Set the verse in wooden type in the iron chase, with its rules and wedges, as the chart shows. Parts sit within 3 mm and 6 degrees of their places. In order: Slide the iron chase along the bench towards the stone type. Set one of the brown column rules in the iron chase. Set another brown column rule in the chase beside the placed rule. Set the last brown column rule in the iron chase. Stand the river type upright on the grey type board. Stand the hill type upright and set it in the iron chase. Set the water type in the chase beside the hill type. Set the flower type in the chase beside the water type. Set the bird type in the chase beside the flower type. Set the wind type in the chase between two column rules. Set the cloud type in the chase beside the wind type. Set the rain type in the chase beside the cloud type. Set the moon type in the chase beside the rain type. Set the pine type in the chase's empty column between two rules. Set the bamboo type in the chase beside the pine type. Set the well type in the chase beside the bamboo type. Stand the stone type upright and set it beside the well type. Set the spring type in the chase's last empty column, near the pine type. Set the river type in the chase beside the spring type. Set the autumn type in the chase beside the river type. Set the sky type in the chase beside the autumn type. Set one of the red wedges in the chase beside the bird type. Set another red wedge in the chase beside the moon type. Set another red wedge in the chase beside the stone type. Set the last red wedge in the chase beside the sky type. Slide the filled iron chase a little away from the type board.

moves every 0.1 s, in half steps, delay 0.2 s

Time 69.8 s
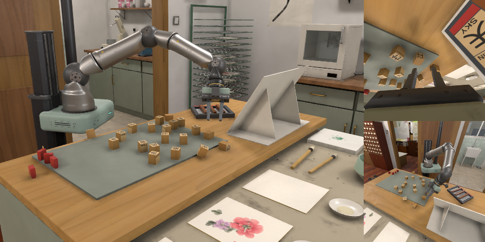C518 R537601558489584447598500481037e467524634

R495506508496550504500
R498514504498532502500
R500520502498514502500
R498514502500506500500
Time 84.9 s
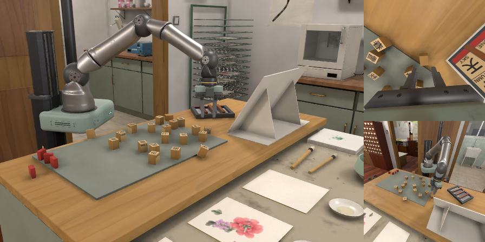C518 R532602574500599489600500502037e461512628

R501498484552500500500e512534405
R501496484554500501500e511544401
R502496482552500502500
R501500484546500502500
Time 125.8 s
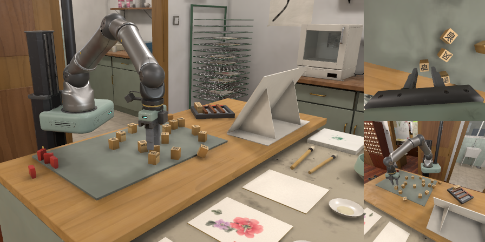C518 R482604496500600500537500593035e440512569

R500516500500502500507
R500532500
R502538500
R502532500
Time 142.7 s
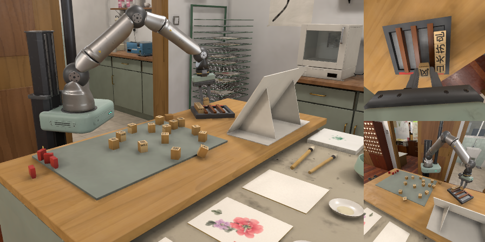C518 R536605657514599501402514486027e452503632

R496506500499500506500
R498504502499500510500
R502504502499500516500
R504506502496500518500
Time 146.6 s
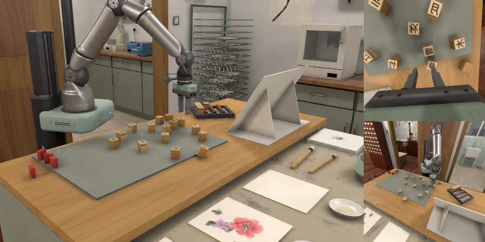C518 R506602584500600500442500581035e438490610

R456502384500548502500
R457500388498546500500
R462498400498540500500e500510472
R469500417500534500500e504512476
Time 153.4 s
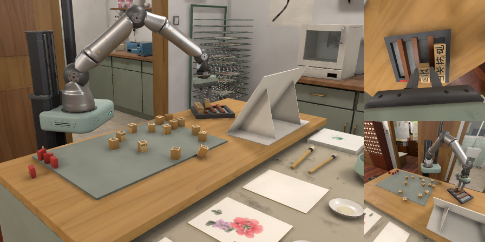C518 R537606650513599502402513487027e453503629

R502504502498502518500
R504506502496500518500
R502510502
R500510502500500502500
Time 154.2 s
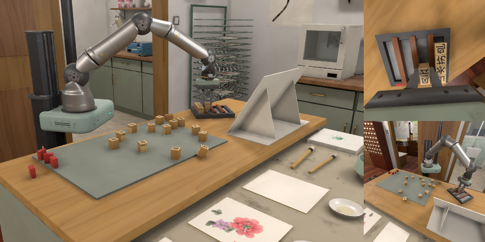C518 R537609651500600499401500486027e459510630

R500508500
hold
R500500500
hold
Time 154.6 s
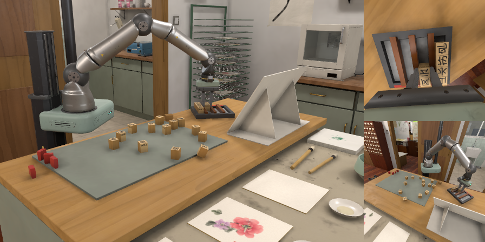C518 R537611651500600499401500486027e459511630

R500500500500500500510
R500500500500500500508
hold
hold
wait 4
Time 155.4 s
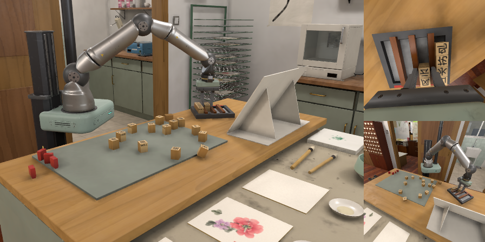C518 R537611651500600499401500486035e459511630

R500480500
R498462496500502500500
R496458482500508500500
R491466463500514500500
R484480432500524500500
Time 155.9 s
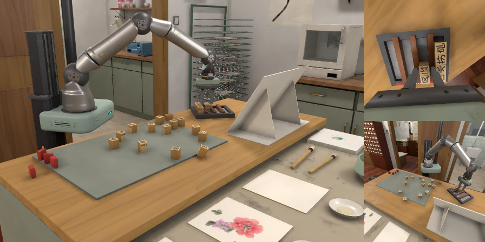C518 R537607651500600499401500487035e458509630

R478492406500536500500
R473500389500542500500e477472468
R472500385500544500500
R472500383500546500500
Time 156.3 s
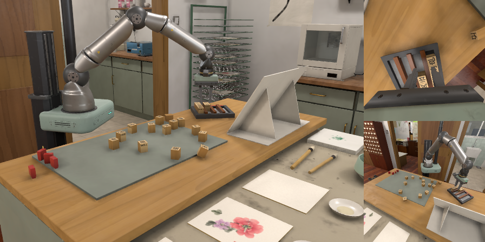C518 R533602637500600499400500506035e453503624

R472500381500546500500
R472500383500546500500
R472500383500546502500
R472500383500544502500
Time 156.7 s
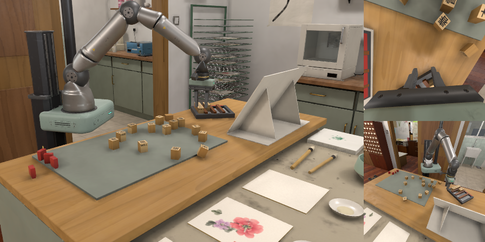C518 R527602611500600500408501540035e448498616

R472500383500544500500
R470500383500546500500
R472500381500546500500
R472500381500546500500
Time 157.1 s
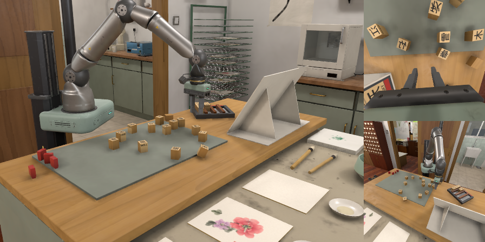C518 R520602585500600500428500569035e445497607

R470500381500546500500
R472500383500546500500
R472500383498544500500e507522462
R472500383498544500500
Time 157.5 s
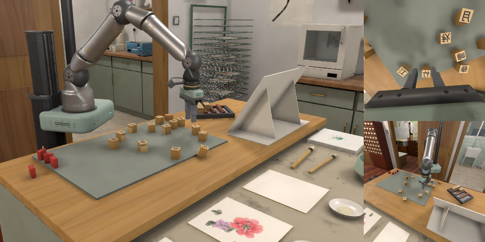C518 R513602558500600500457500590035e445499597

R472500383500546500500
R472500381500546500500
R474500385500544500500
R475500397500540500500
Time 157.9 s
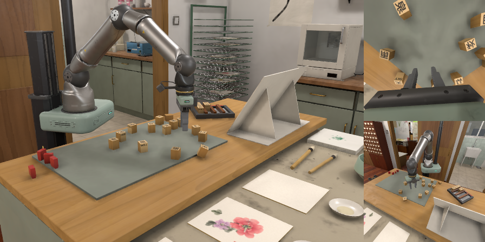C518 R506602532500600500491500600035e446504587

R477502414498534500500
R487508445498522500500
R494514473500510500500
R499510490
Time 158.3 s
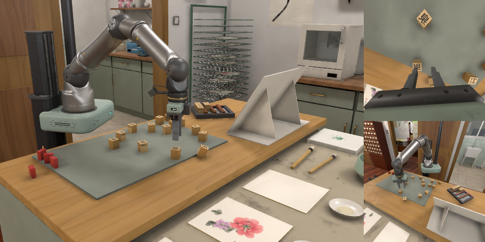C518 R500602509500600500522500598035e446513575

R498504496
hold
hold
hold
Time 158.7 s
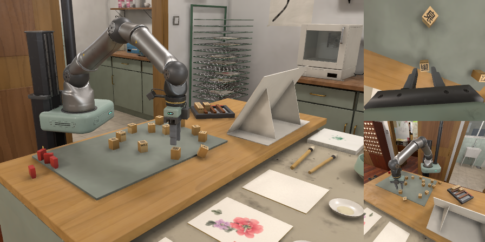C518 R499604506500600500526500597035e447516573

R502516500500500500507
R504532500
R502538500
R500532500
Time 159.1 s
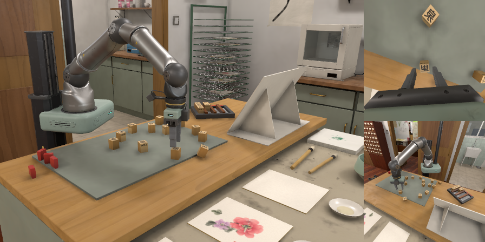C518 R499607506500600500526500597042e447516573

R500520500
hold
hold
hold
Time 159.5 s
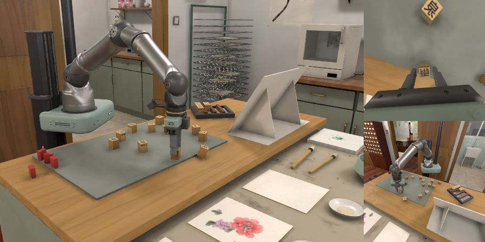C518 R500613505500600500526500597042e448519571

hold
R500500500500500500460
R500500500500500500460
R500500500500500500460
R500500500500500500490
R500500500500500500490
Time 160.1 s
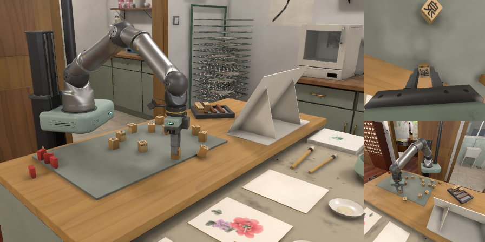C518 R500612505500600500526500597027e448519571

R500500500500500500490
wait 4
R500482500
R500460500
R500438502
R501430506500496500500
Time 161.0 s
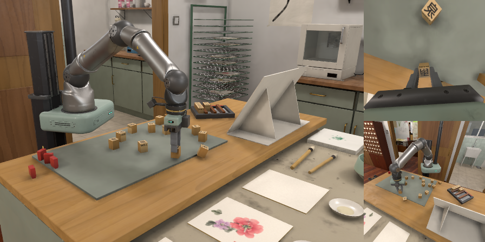C518 R500610505500600500526500597027e448518572

R506444525498488500500
R512468547498482500500
R520486574498470500500
R524496594498460502500e499460558
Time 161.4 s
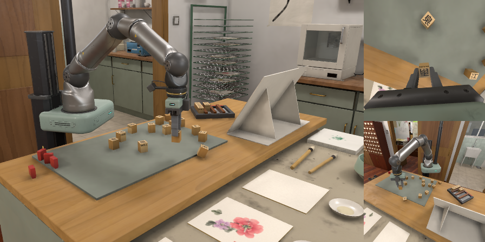C518 R500597509500600499520501598027e445512575

R527500609498456502500e499462562
R529500611498454500500e495464560
R529500611496454500500e491468553
R528500613496454500500e490472549
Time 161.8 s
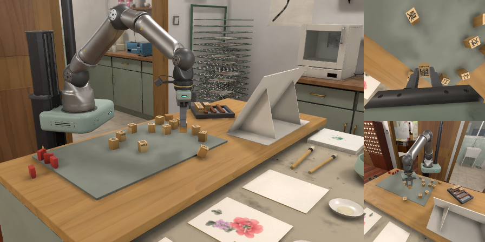C518 R506596531500600497490503599027e445503587

R530500613498454500500
R531498611498456500500
R528500613498454498500
R528500613498454498500
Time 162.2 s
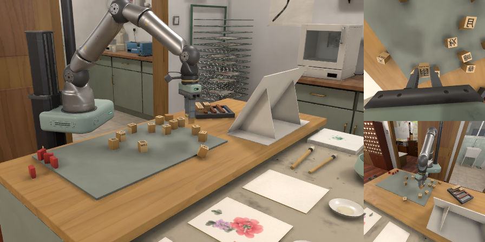C518 R513596556502600495455505589027e443497598

R529500611498454498500
R531500611498454498500
R530500613498454498500
R530500613498454498500
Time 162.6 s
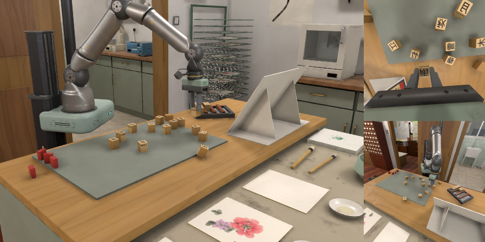C518 R520596581505600495427508568027e442494607

R528500613498454496500
R528500613500456496500
R530500613500456498500
R530500613500454496500e517512538
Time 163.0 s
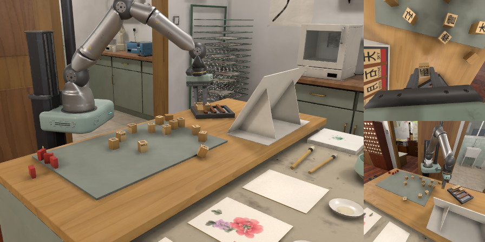C518 R527596606509599496408510537027e442493614

R529500611498454496500e517512538
R527500605498458496500
R523502586500466498500
R516504566502474498500
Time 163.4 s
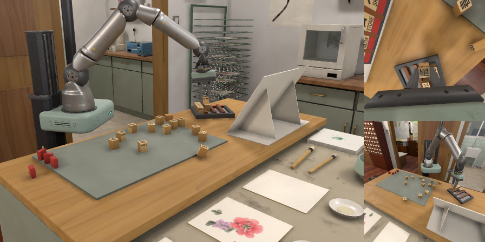C518 R534596631513599499401513503027e446496622

R509520537502484498500
R505536514
R502538502
R500528500
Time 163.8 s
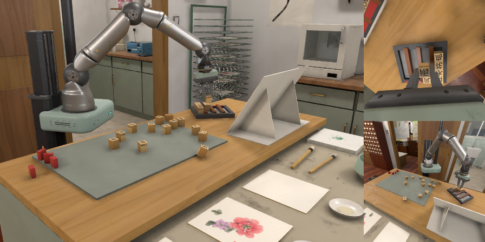C518 R538599643514599501402514487027e450500626

R498514498
R500506498
hold
hold
